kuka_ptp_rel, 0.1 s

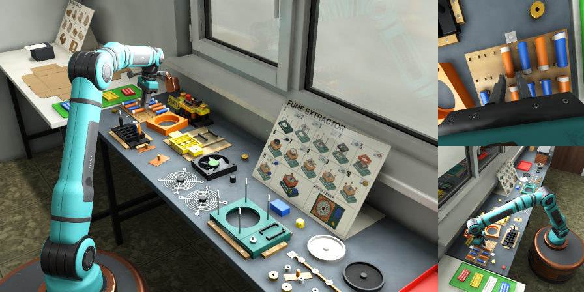R joints -58 28 80 10 83 40, 458 712 35, -25 -7 -96, -28 96 0, 23. Base. Camera 180 -1197 894, 27 83 -49, 95 -32 -2

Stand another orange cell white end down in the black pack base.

PTP_REL {A1 0.01, A2 0.06, A3 0.09, A4 0.00, A5 -0.16, A6 -0.04}
